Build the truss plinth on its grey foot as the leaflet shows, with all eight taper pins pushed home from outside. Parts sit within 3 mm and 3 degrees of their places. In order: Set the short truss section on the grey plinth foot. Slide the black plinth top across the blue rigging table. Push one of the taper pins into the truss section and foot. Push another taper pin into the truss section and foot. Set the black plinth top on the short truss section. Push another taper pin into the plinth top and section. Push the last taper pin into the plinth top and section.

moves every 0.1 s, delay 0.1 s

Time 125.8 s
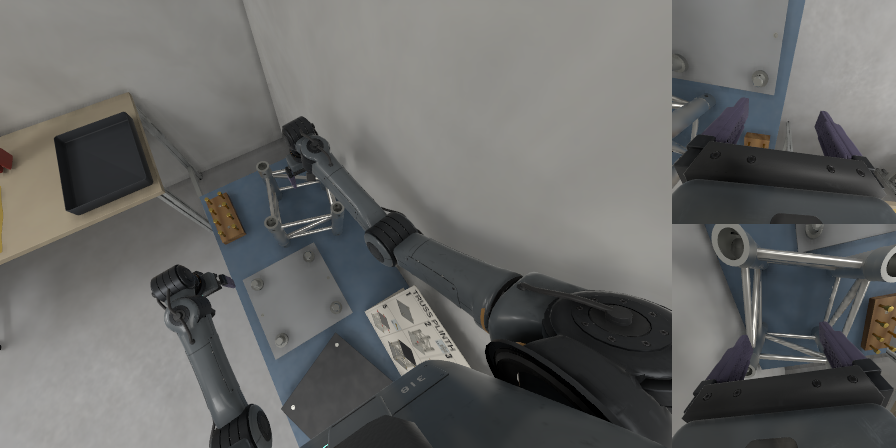C569 R475683359500600500413500451094e530629287 L404701265500600500413500451094e452655189

hold
R503496503502501500500
R508490507504503501500
R514483513506505502500
R517476520509507503500
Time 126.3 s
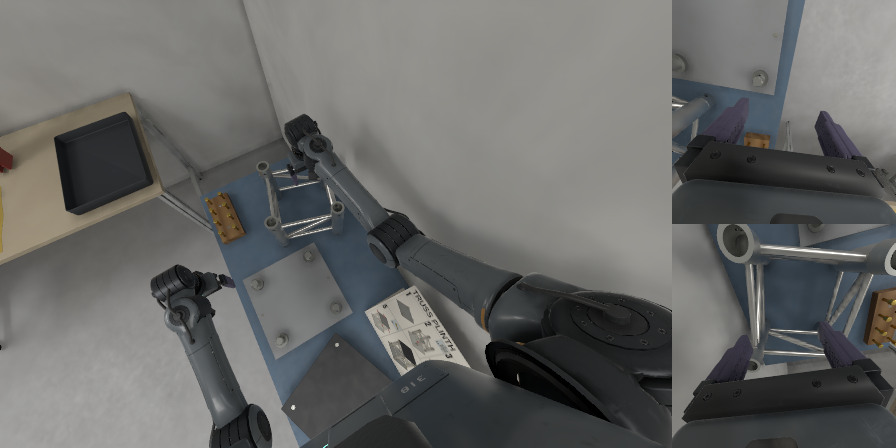C569 R477679361499600504411501454094e531630286 L404701265500600500413500451094e452655189

R514470526512509504500
R508466532513510504500
R500464535513510503500
R493464536513509503500
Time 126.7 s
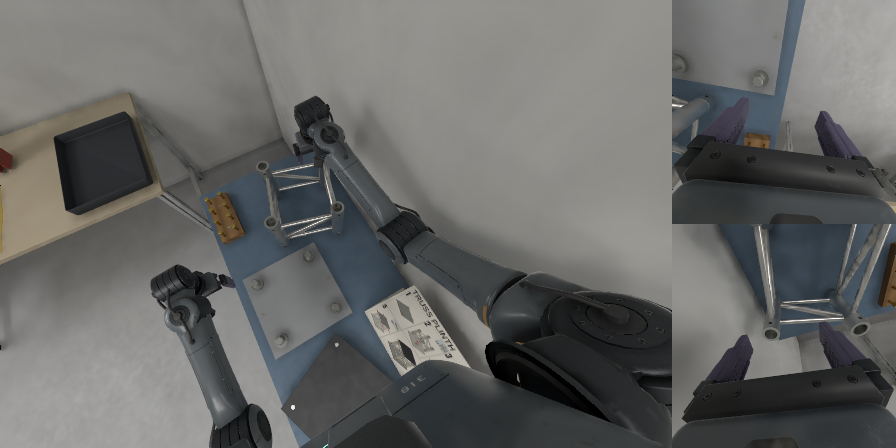C569 R482666374495597523406503467094e537632289 L404701265500600500413500451094e452655189

R489469531511508503500
R488475526509506503500
R488482520507504502500
R491488513504503501500
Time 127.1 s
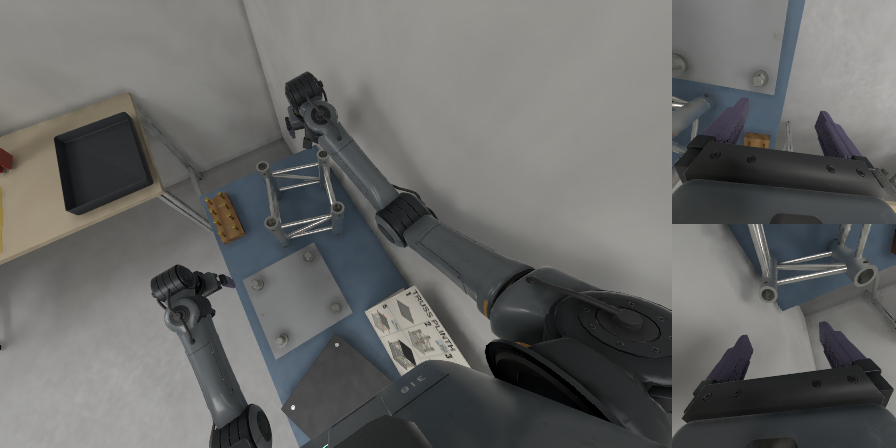C569 R477653387495592538402503478094e536624296 L404701265500600500413500451094e452655189

R495494507502502501500
R498498502
hold
hold
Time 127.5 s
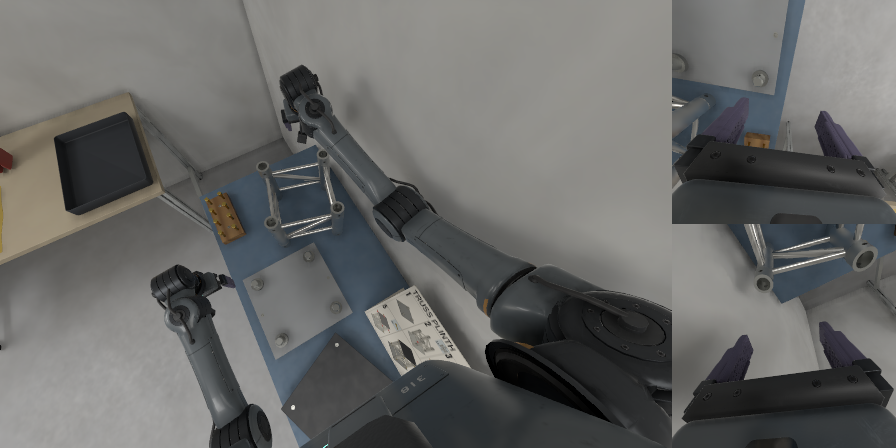C569 R475650389495591541402503481094e534620298 L404701265500600500413500451094e452655189

hold
R500502500 L500502500
R500507500e501507500 L500507500e500507500
R500513500e501515500 L500513500e500514500
R501519500e500520500 L501519499e500519500
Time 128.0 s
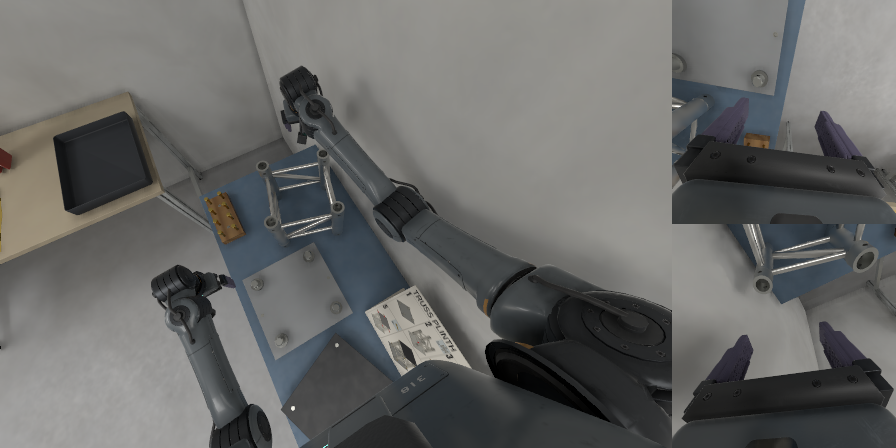C569 R475651389495591541402503481094e534619298 L404702265500600500413500451094e452654189

R500523500e500521499 L500523500e500520500
R500525500e500522499 L500525500e500520500
R500523500e500521499 L500523500e500520500
R500521500e500521499 L500521500e500520500
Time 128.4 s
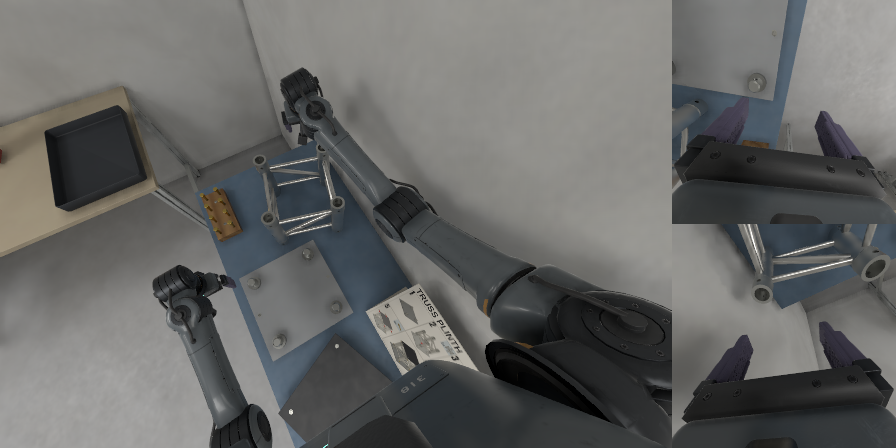C569 R476652389495591541402503481094e534619298 L404703265500600500413500451094e452654189

R500520500e500521500 L500520500e500520500
R500520500e500521500 L500519500e500520500
R500519500e500521500 L500519500e500520500
R500520500e500521500 L500521500e500520500
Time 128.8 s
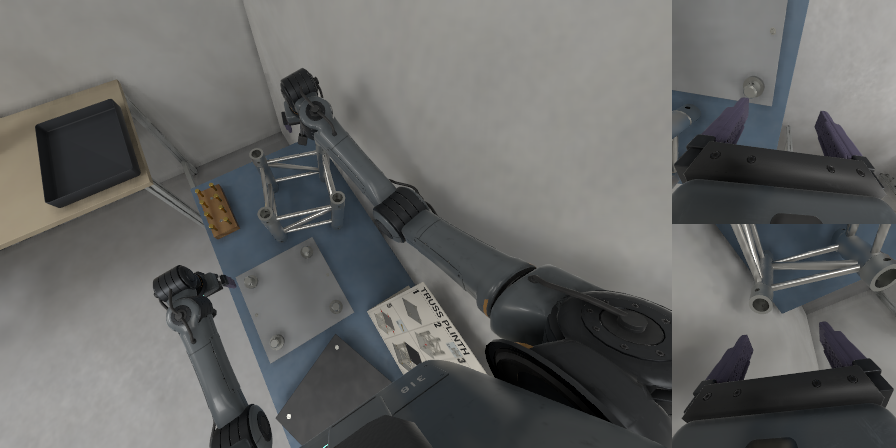C569 R476652389495591541402503481094e534619298 L404703265500600500413500451094e452654189

R500520500e500521500 L500520500e500520500
R500521500e500521500 L500520500e500520500
R500520500e500521500 L500520500e500520500
R500520500e500521500 L500520500e500520500
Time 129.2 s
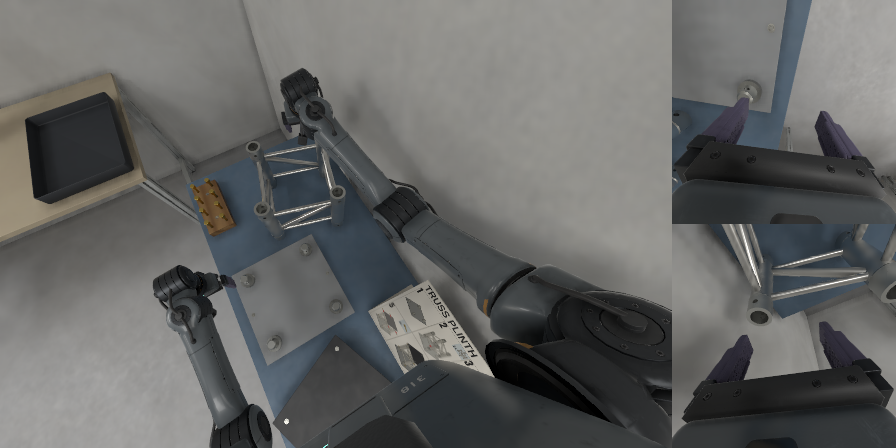C569 R475652389495591541402503481094e534619298 L404703265500600500413500451094e452654189

R500517500e500520500 L500517500e500520500
R500511500e500517501 L500511500e500518501
R500504500 L500505500
hold
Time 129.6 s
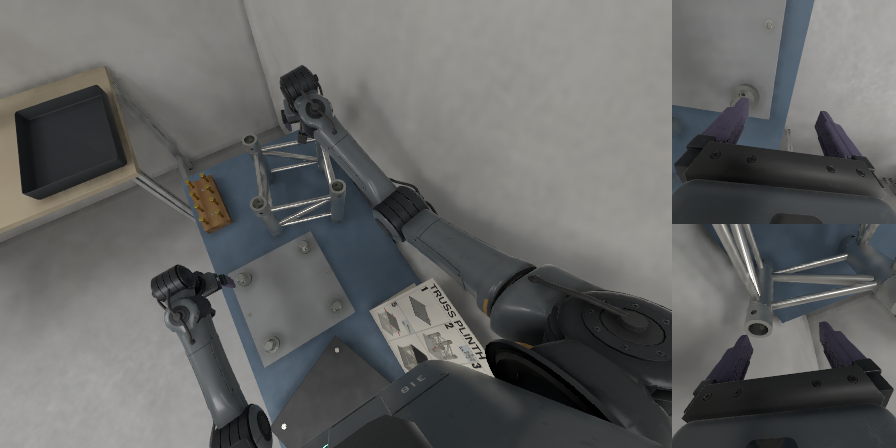C569 R476650389495591541402503481094e534620298 L404701265500600500413500451094e452654189

hold
L500501500
hold
L500499501
L504494505501500501500
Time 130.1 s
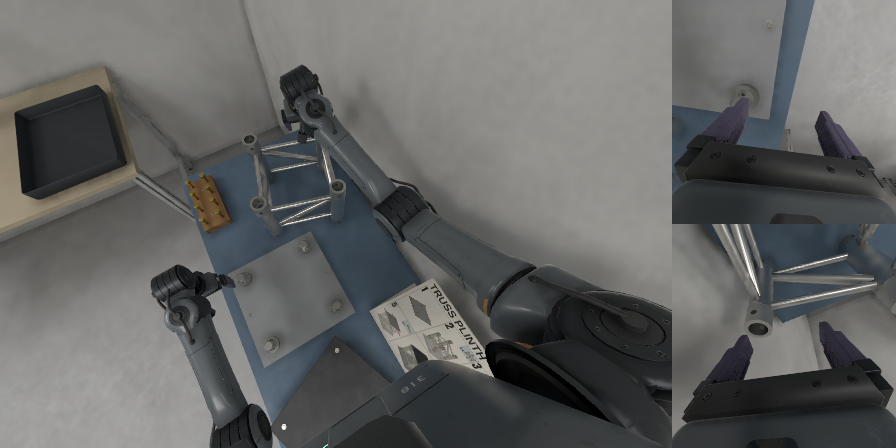C569 R476650389495591541402503481094e534620298 L404701265500600500413500451094e453655189

R501500501 L509488510503500503500
R503501501500501500500 L512481515506500507500
R504501501500502500500 L515474518510500510500
R505501501500502500500 L519468520512501512500
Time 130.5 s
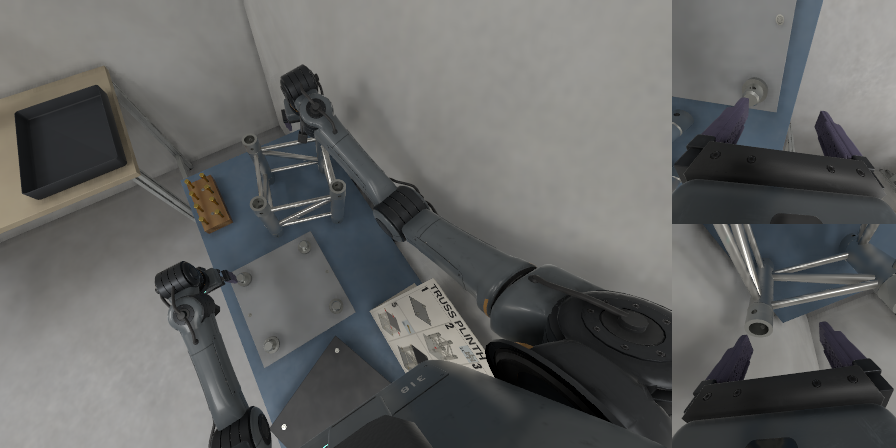C569 R476650390495591541402503481094e534620298 L408696270494600505413497451094e452655187

R506500501500502501500 L523462522513501512500
R506500501500503501500 L527459523514502510500
R507501502499503500500 L529459524514503509500
R508501502499503500500 L530461525513503507500
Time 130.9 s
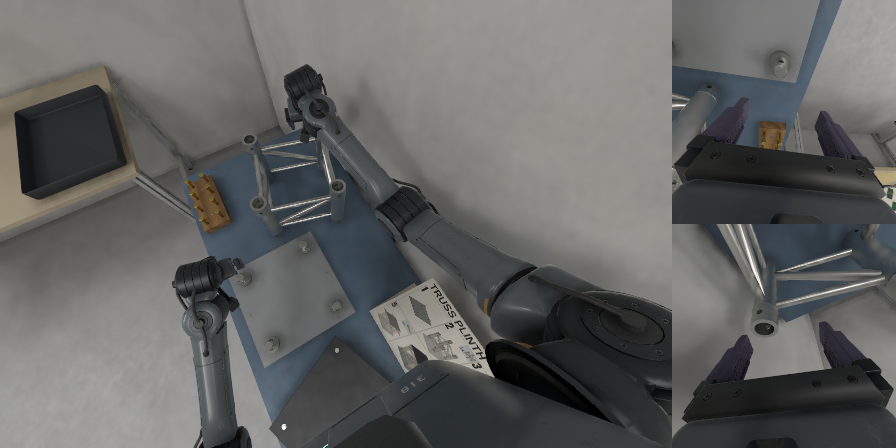C569 R478650390496591541401502485094e535621298 L418679279477594525413492451094e443654180

R509500502500503501500 L531462527513504506500
R509501502500503501500 L532465531513506504500
R509502502499504500500 L531468535512508502500
R509501503499504500500 L528473541511510500500
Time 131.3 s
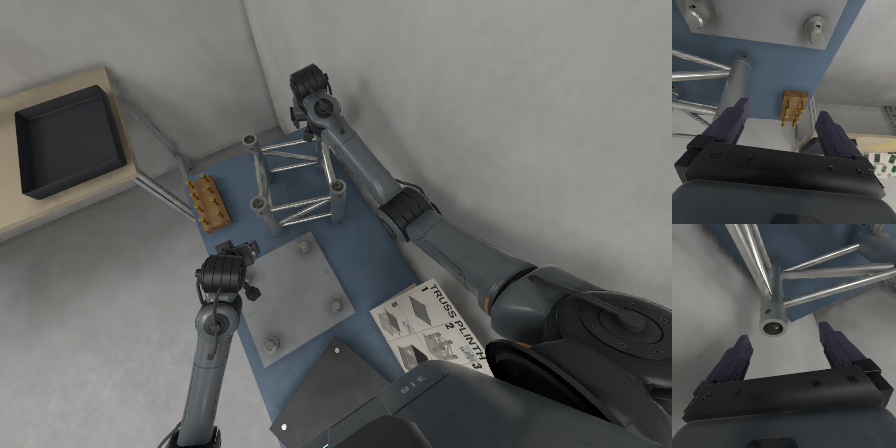C569 R482651391497591541401501490094e537622298 L432663291470585544411492455094e429650185

R508501503499503501500 L525480544509512499500
R507503502500503501500 L519488541506512499500
R505504502500503500500 L512496535504510498500
R502504502 L505502524503506498500
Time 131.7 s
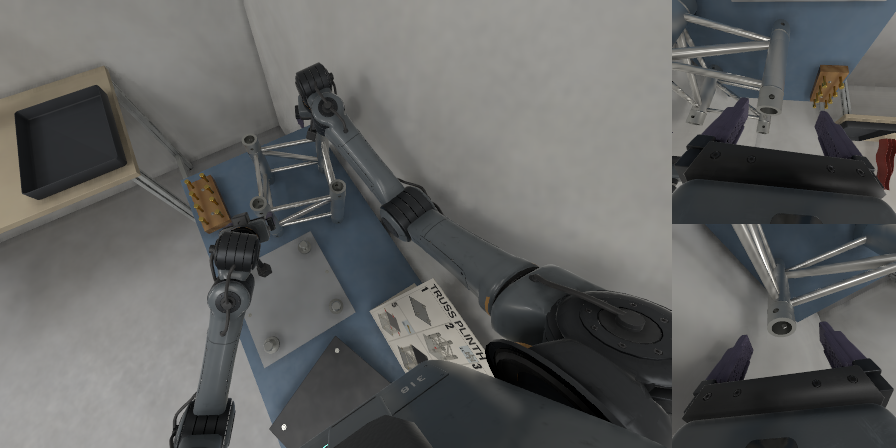C569 R486652392498592540400500495094e538622299 L443653309480578559405498470094e437650197

R500503502 L501505514501503499500
L499505506
R500501500 L499503503
L499501502
